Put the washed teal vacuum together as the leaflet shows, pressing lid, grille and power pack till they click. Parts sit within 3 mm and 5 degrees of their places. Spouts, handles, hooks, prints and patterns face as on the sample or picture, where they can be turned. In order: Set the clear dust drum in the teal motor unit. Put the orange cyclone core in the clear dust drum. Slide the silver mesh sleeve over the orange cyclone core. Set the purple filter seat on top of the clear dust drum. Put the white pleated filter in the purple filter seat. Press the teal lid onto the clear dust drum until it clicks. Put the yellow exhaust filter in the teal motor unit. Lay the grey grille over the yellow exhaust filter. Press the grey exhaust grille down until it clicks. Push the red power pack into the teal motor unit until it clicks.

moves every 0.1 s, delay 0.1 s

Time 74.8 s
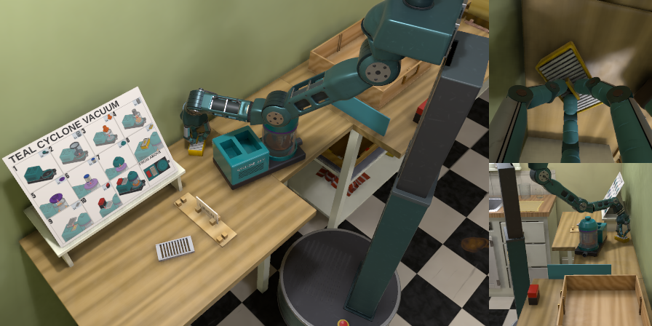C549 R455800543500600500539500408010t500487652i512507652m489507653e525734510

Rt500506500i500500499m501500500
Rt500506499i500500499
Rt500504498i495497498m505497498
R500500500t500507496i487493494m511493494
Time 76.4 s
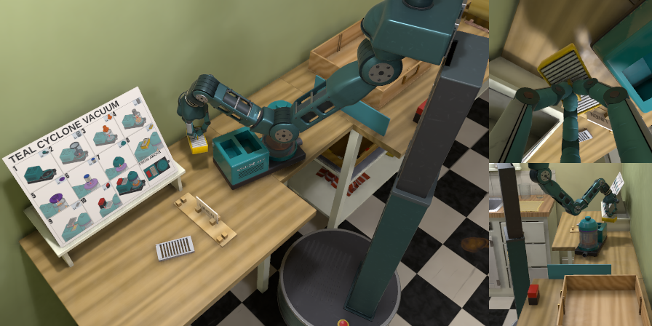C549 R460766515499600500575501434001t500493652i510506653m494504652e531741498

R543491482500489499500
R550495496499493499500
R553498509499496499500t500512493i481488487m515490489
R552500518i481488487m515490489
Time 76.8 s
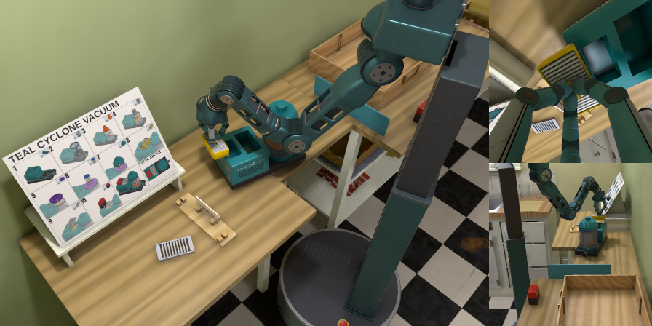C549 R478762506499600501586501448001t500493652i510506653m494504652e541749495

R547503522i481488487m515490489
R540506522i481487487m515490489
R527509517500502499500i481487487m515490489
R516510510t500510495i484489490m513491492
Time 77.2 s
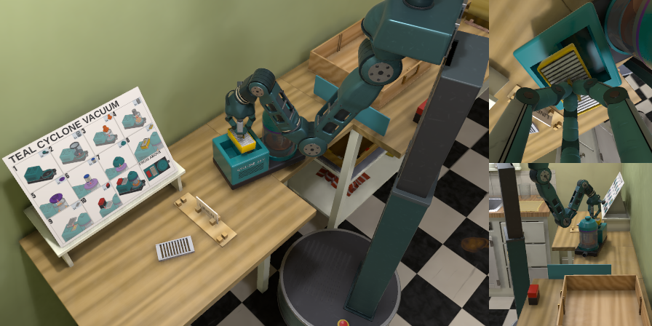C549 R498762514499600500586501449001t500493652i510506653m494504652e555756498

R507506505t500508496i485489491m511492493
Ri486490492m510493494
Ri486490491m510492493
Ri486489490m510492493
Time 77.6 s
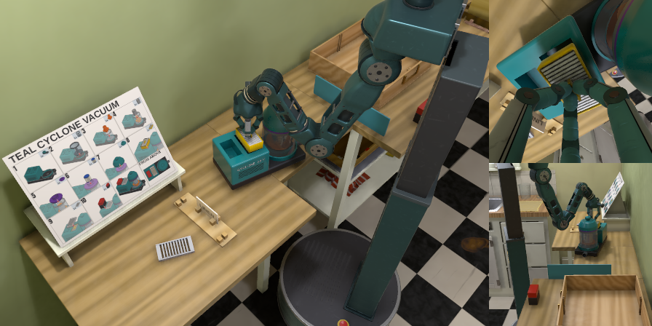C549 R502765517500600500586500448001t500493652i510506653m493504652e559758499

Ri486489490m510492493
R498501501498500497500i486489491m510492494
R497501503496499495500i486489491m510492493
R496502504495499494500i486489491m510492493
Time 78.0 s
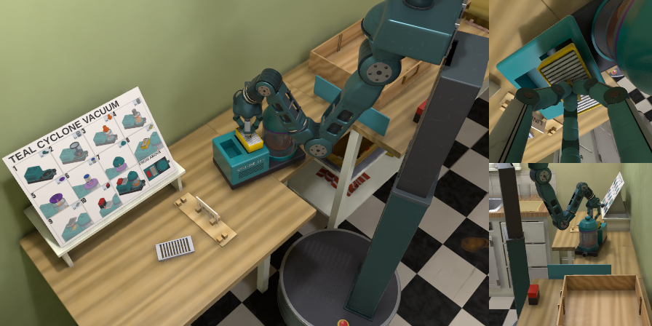C549 R502765517502600499585498448001t500493652i510506653m493504652e558757499

R496503503496499494500i486489491m510492493
R498503502i486489491m510492494
R499503500499500499500i486489491m510492494
R500504499i486489491m510492493
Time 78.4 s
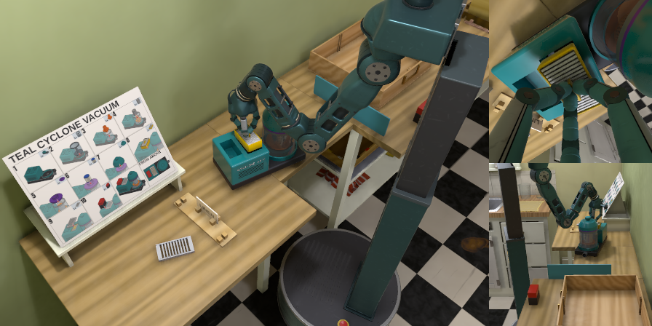C549 R501766518509599494586489450001t500493652i510506653m493504652e554756502

R501506499t500509495i485488490m511491492
R501507500t500510494i484487488m512490491
R500507500t500512493i482486487m514489490
R500506500i481486486m514489489
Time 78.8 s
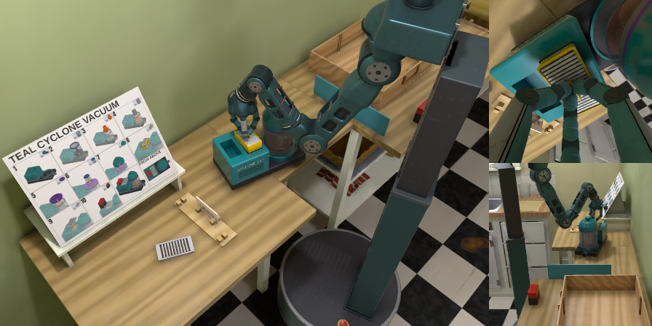C549 R501768518509599493586489450001t500493652i510506653m494504652e555756502

Ri482486487m514489490
Ri482486487m514489490
Ri482485487m514489490
Ri482485487m514489490
R501499499i482485487m514489490
R501496499i482485487m514489490
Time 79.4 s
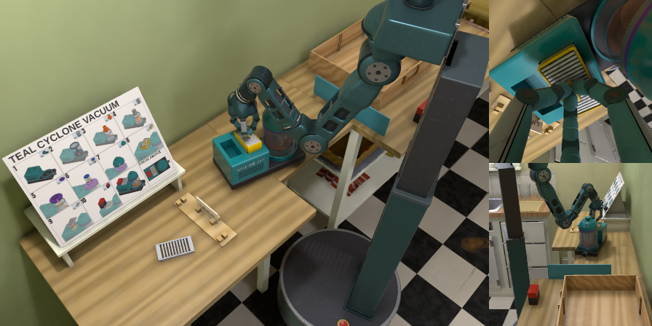C549 R501769518509599493586488450000t500493652i510506652m494504652e555756501

R500493500t500509495i484486489m511490492
R500491500t500511494i482485487m513489490
Rt500512493i482485486m514488489
R500497500i481485486m514488489
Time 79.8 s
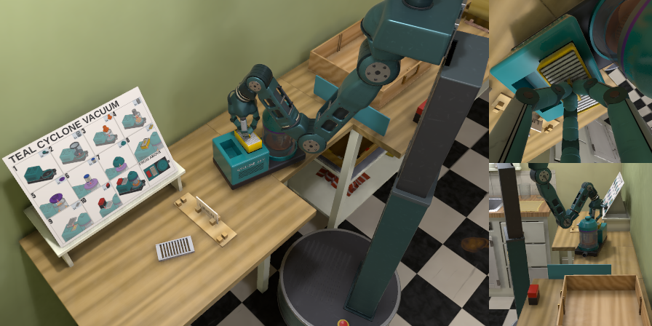C549 R501766518510599493586488450001t500493652i510506653m494504652e554756502

Rt500508496i486488490m508492494
Ri487488490m508492494
R500501500501500500500i487488491m508492494
R501500499504501502500i486488491m508491494
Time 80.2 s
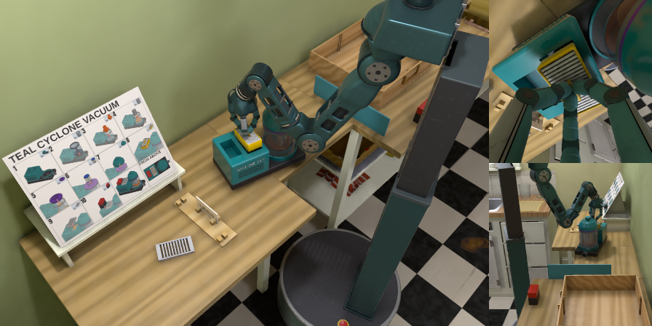C549 R501766518509599493586488450001t500493652i510506653m494504652e553755502

R502500497507501505500i486487491m508491494
R502502497506501504500i486487490m508491494
R501504499i486487490m508491494
R500505500i486487490m508491494
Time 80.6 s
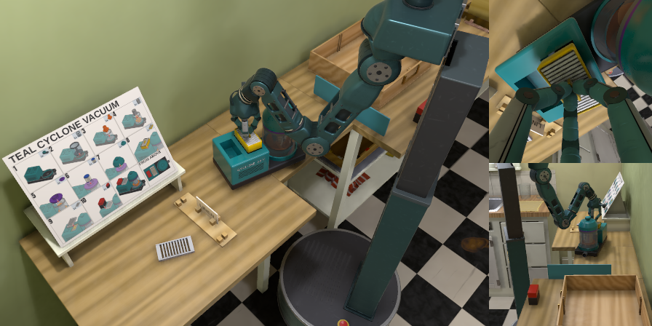C549 R501766518505600501585496448001t500493652i510506653m493504652e557757499

R499505501i486487490m508491494
R500505500i486487490m508491494
R501505500t500509495i486487489m509491493
R501505499t500511494i484485488m511490492
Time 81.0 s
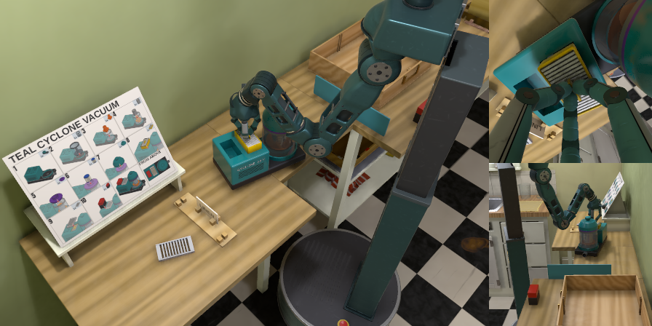C549 R501768518505600501585497448001t500493652i510506653m494504652e558757499

Rt500512494i483484487m512489491
Rt500513493i482484486m513488490
Rt500511493i482484486m513488490
R501502499t500511494i482484487m512488491
R501499499i482484486m512488491
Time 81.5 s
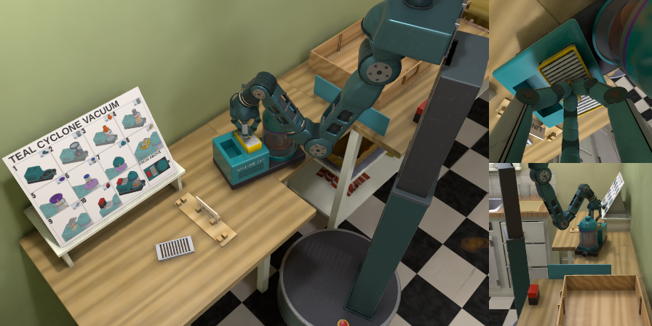C549 R501769518505600501585497448001t500493652i510506652m494504652e559758499

R501496499t500512494i482484487m512488491
R500493499i482484486m512488491
R500492500t500511494i482484486m512488491
R500494500i482484486m512488491
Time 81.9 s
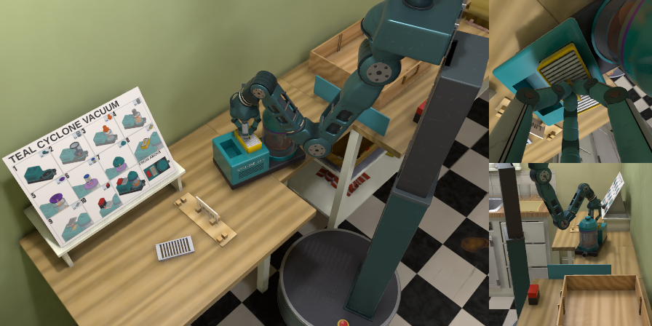C549 R501767518505600501585496448001t500493652i510506652m494504652e558757499

Rt500509495i484485488m510490493
Rt500507496i487487490m507491494
R500500500t500508496i487487491m507491495
Rt500509495i487487490m507491494
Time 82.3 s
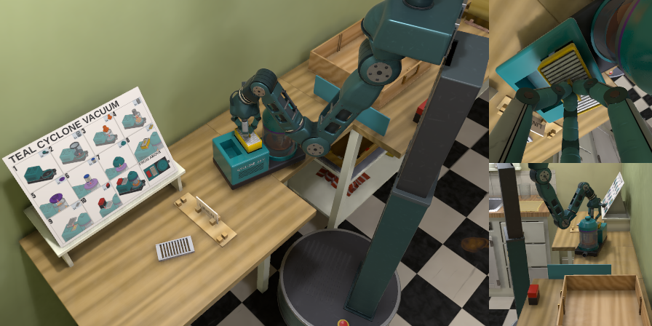C549 R501766518505600501585496448001t500493652i510506653m493504652e556757499

R500500500500499500500i487487490m507491494
Ri487487490m507491494
R500502500500499500500i487487490m507491494
R500504500i487487490m507491494
R500505500i487488491m507491495
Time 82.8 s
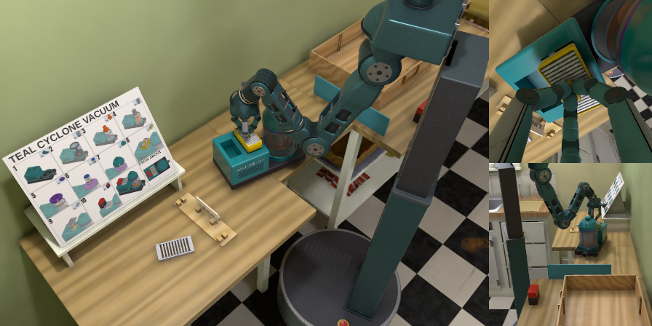C549 R501766518505600501586496449001t500493652i510506652m493504652e557757499

R500505500i487488491m507490495
R500505500i487488491m507490495
R500505500i486487490m508490494
R500505500t500511494i484486488m509489492
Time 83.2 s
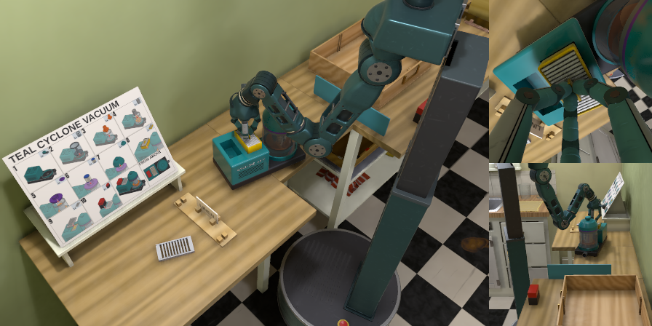C549 R501768518505600501586497449001t500493652i510506652m494504652e558757499

Rt500512493i483485487m511488491
Rt500513493i482484487m512487491
Rt500511494i482484487m511487491
R500502498i482484486m511487491
R500499498i482484486m511487491
R500496498i482484486m511487491
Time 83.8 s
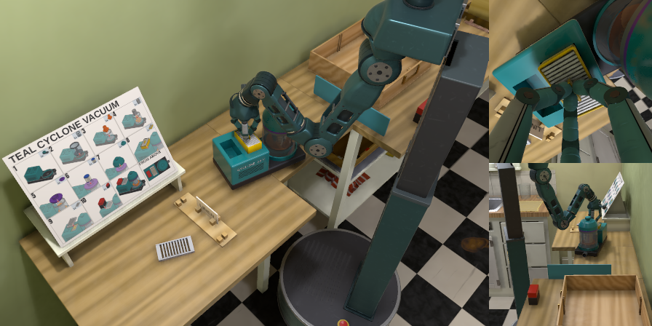C549 R501769518505600501586497449001t500493652i510506652m494504652e558757499

R500493499t500510495i485486489m508489493
R501492500t500508496i487488491m506490495
Ri487488491m506490495
R500498500t500509495i487488491m506490495
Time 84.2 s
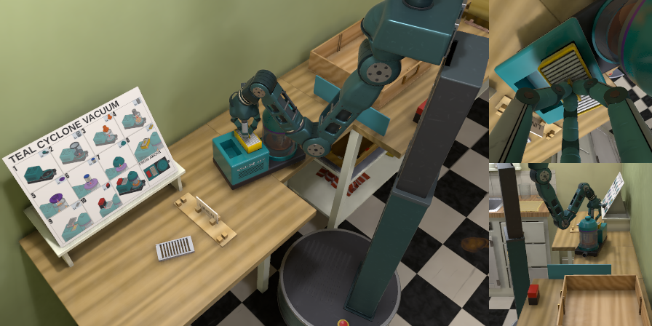C549 R501766517505600501586496449001t500493652i510506652m494504652e557757499

Ri487488491m506490495
Ri487488491m506490495
R500500500i487488491m506490495
R500502501500500501500i487488491m506490495
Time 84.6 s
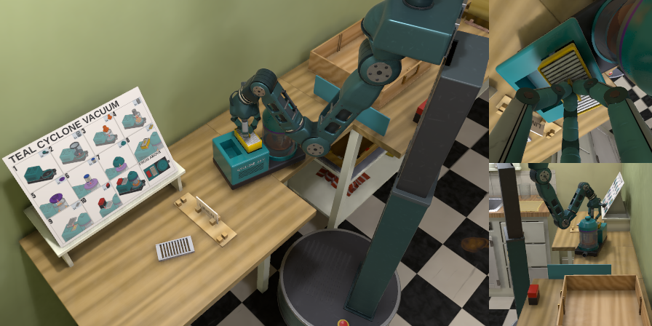C549 R501766517505600501586496449001t500493652i510506652m493504652e557757499

R501503501500500502500i487488491m506490495
R501504501i487488491m506490495
R500505501i487488491m506490495
R500506500i487488491m506490495
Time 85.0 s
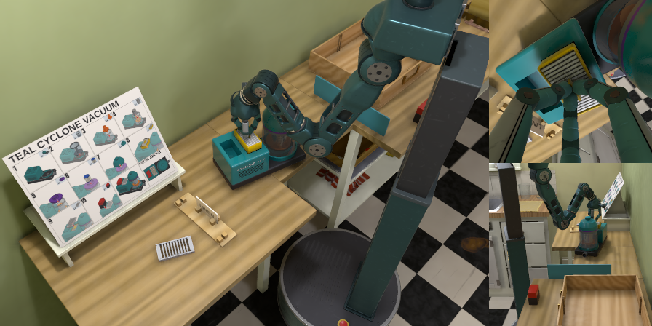C549 R501767518503600501586498449001t500493652i510506652m493504652e558757499

R500505500i487488491m506490495
R500504500t500510494i485487489m508489493
Rt500511494i483486488m510488492
Ri482484487m512487491
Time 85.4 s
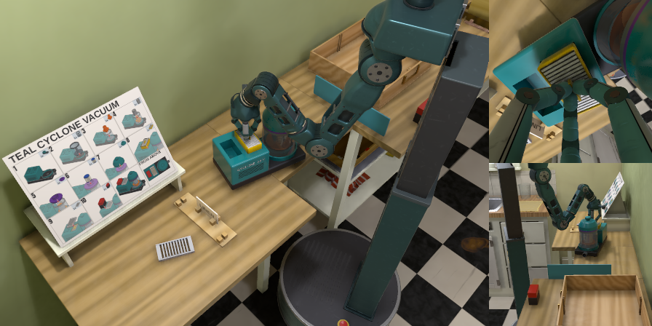C549 R501768518503600501586498449001t500493652i510506652m493504652e559758499

Ri482485487m512487491
Ri482484487m511487491
R499502500i482484487m511487491
R498501499i482484487m511487491
R498501498i482484487m511487491
R498502497i482484487m511487491
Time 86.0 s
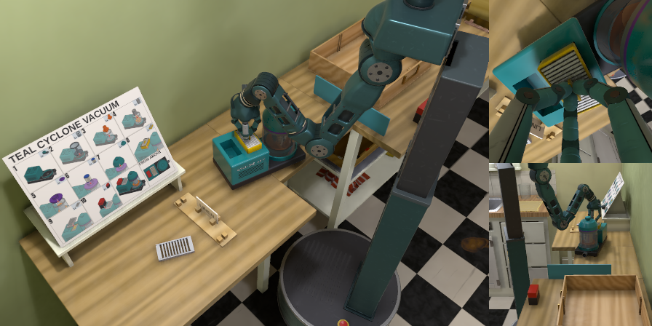C549 R501769518503600501586498449001t500493652i510506652m494504652e559758499

R498503498t500512494i482484487m511487491
R499505498i482484487m511487491
R499506499i482484487m511487491
R500507500t501510494i482484486m511487491
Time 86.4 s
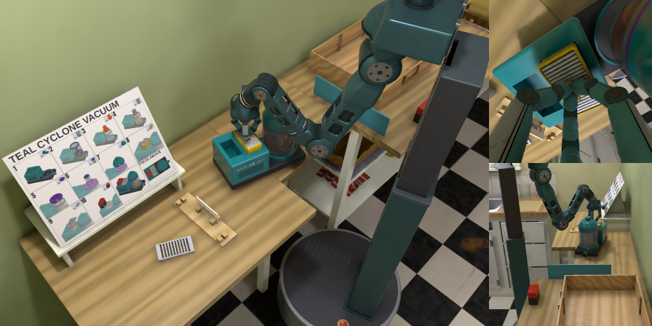C549 R501769517503600502586498449001t500493652i510506652m494504652e560758498

R500506499i482484486m511487491
Ri482484486m510487491
Rt501511494i482484487m510487491
Ri482484487m510487491
R499503499500500500500i482484486m510487491
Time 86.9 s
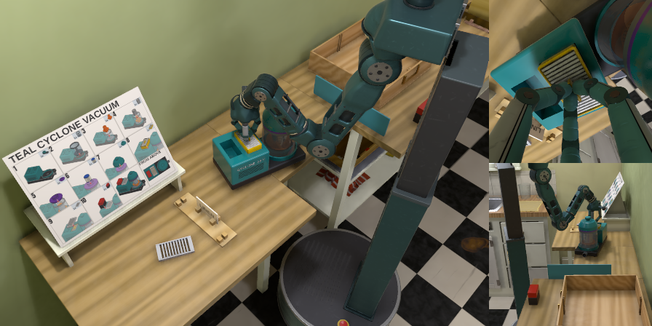C549 R501770518503600501586498449000t500493652i510506652m494504652e561758498

R499503499501500501500i482484486m510487491
R499503499502500502500i482484486m510487491
R500504499503500502500i482484487m510487492
R500506499503500502500t500513493i481489489m516490489
R499508499502500501500
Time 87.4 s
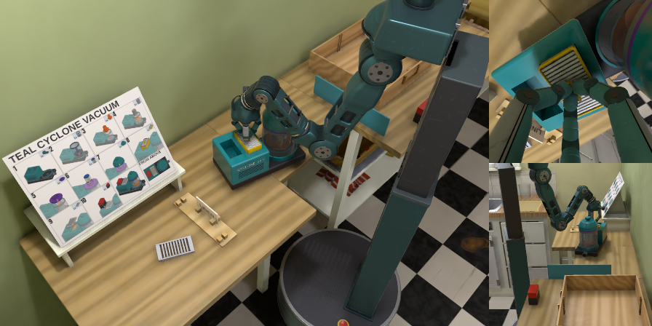C549 R501771518501600504586501449000t500493652i510506652m494504652e562759498

R499509500
R499510500
R499509500
R499507500
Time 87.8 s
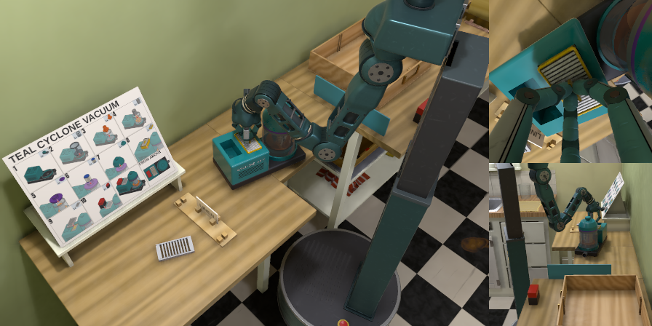C549 R501773517500600506586503449000t500493652i510506652m494504652e565760497

hold
hold
hold
R499506500
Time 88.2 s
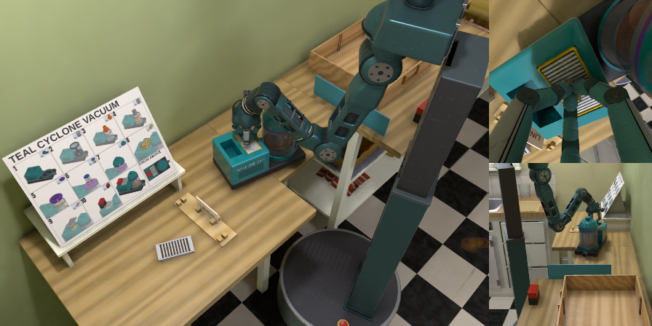C549 R501774517500600506586503449000t500493652i510506652m494504652e566760497

R499510500
R499512500
R499513500
R499512500
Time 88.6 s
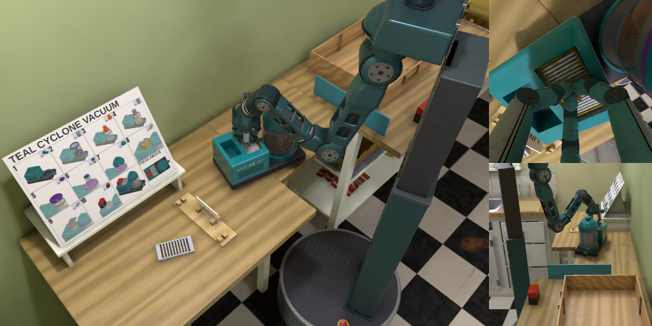C549 R501777517500600506586503449000t500493652i510506652m494504652e567760496

R499511499
R499512499
hold
hold
R499509500t500511493i483490490m514492490
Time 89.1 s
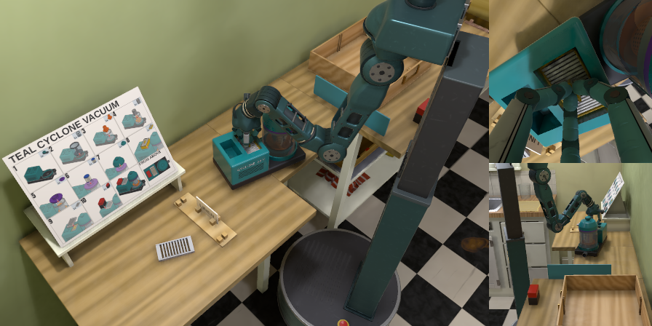C549 R501778518499600506586504449000t500493652i510506652m494503652e568760496

R499505500t500503497i491495495m506497496
R499502499t500494500i501500499m496503500
R499499499t500491501i504502501m492505501
R500498500t500491502i504502501m491505502
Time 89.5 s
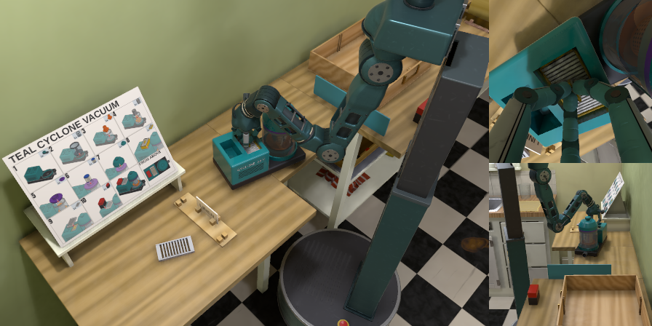C549 R501778517500600506586503449003t500491651i511506652m493504651e568760496

Rt500495501
Rm498501500
hold
R500499500
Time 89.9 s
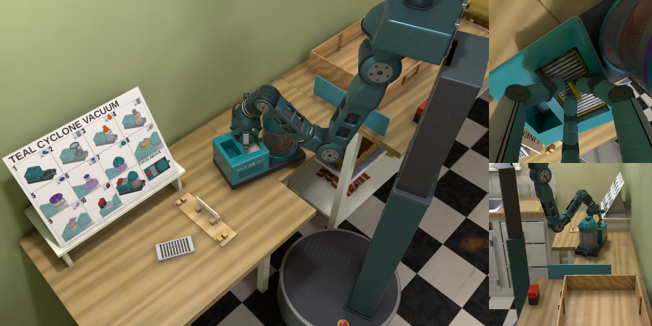C549 R501777517500600506586503449017t500483653i514508653m485508653e568760496

R500493500t500501500
R499485499t500498500i502501500m498501501
R496478493500501500500t500492500i507504500m493504501
R493475485499502500500t500486500i511507500m488507500
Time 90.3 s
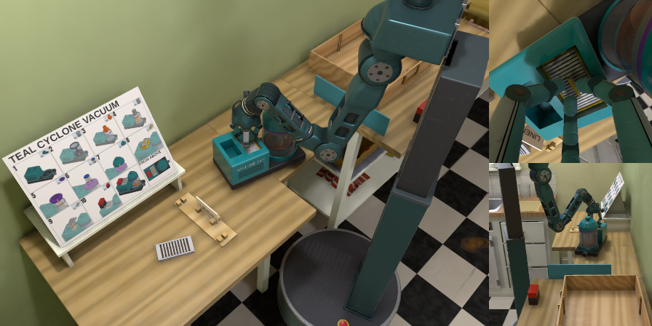C549 R501774517500600506586503449017t500483653i515509653m485508652e566760497

R486478472499501500500t500483500i515508500m485509500
R479484462498499499500t500483500i516509500m484509500
R475489455498498499500t500483500i516509500m484509500
R473493453498498500500t500483500i516509500m484509500
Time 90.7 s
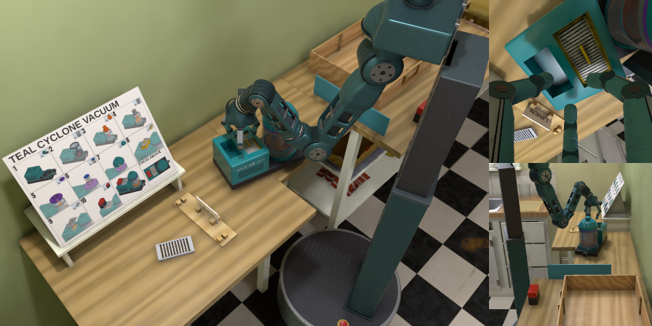C549 R495765506500600504585502448053t500464653i530517653m470517653e555756494

R472496453
R472497453498501501500
R471498453
R471500454498502500500
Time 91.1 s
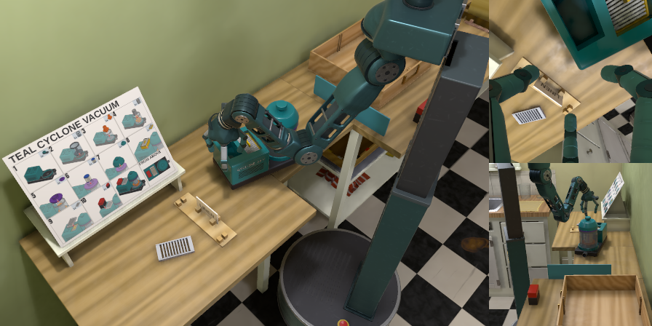C549 R483762486500600502586501449086t500448653i544526653m455526653e545751485

R471501454498503500500
R470501454499504501500
R471501453499504501500
R471502453499504501500
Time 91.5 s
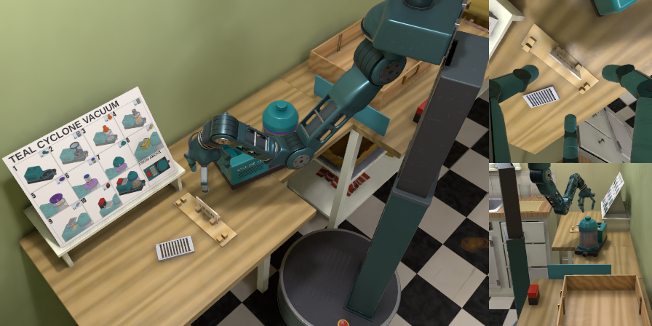C549 R470763465500600501584500445088t500448653i545526653m455526653e536743474

R471504454500505500500
R472506455500506500500
R474508459500506501500
R478510465499505501500
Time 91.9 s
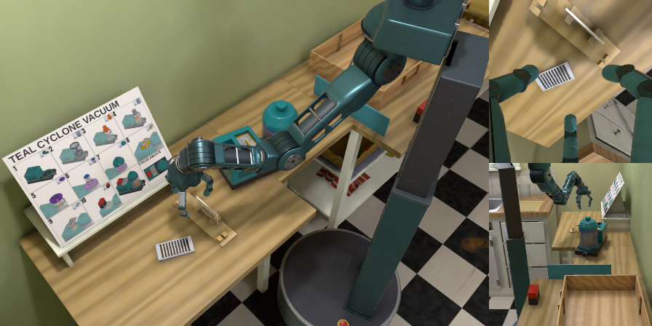C549 R458764445501600501579500439088t500448653i545526653m455526653e527729462

R485511476499505501500
R491512487499504501500
R496508495
R499503499
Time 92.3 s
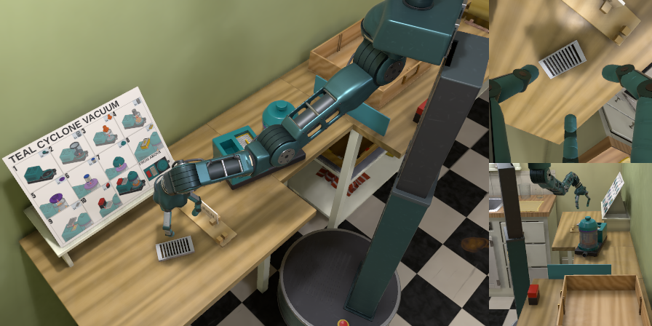C549 R451769433500600500575500434088t500448653i545526653m455526653e521716455

hold
hold
hold
R500503500e500503500
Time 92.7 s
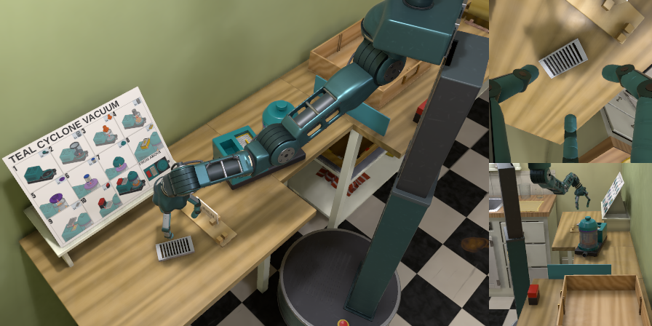C549 R451770433500600500575500433088t500448653i545526653m455526653e521716455

R500510500e500509499
R500517500e500516500
R500522500e500519500
R500523500e500519500
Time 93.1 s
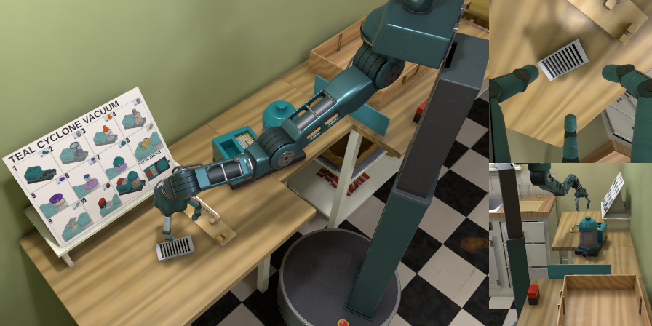C549 R451774433500600500575500433088t500448653i545526653m455526653e521720455

R500521500e500518500
R500518501e500518500
R500517501e500518500
R500517501e500518500
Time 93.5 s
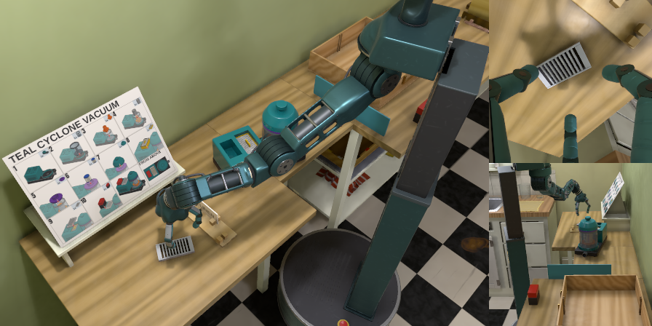C549 R451783433500600500575500433088t500448653i545526653m455526653e521728455

R500518500e500518499
R500518500e500518499
R500517500e500518499
R500517500e500518499
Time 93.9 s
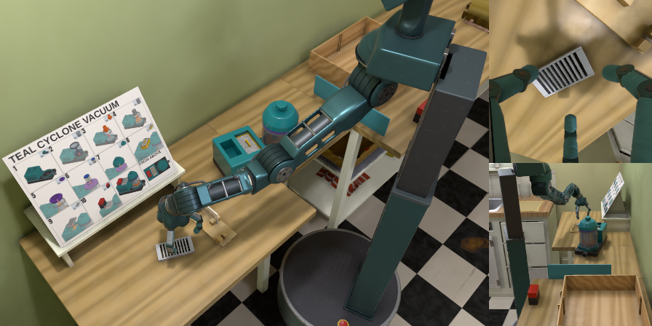C549 R451791433500600500575500433088t500448653i545526653m455526653e521736455

R500518500e500518499
R500516500e500518499
R500510500e500517499
hold
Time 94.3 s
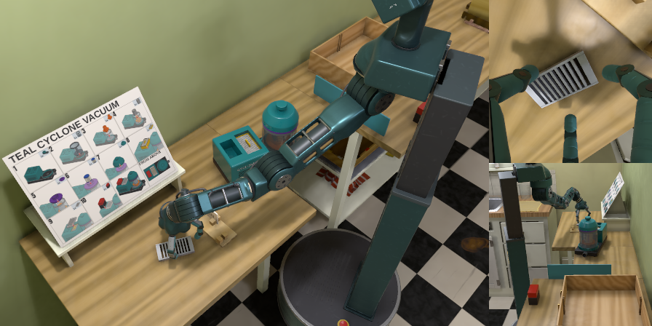C549 R451799433500600500575500433088t500448653i545526653m455526653e521743455

hold
hold
hold
hold
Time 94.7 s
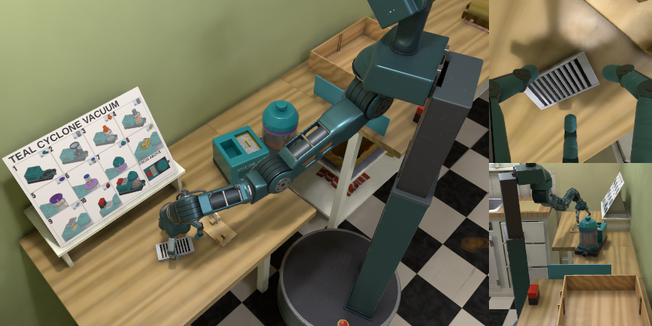C549 R451799433500600500575500433088t500448653i545526653m455526653e521746455

R501506501500501500500
R502511502501502500500t500502500i498499500m502499500
R502513502i497498500m503498500
R501512500t500508499i490494499m510494499
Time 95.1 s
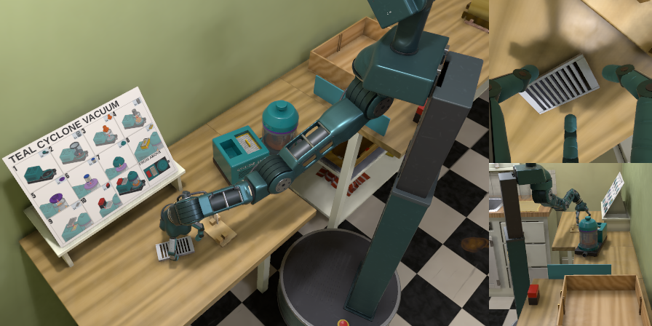C549 R451802434500600500574500432087t500448653i545526653m455526653e521746455

R500511500t500501500i499500500m501500500
R500508500t500507499i493496499m507496499
R500504500t500502500i498499500m502499500
R500503500t500505500i496497500m504497500
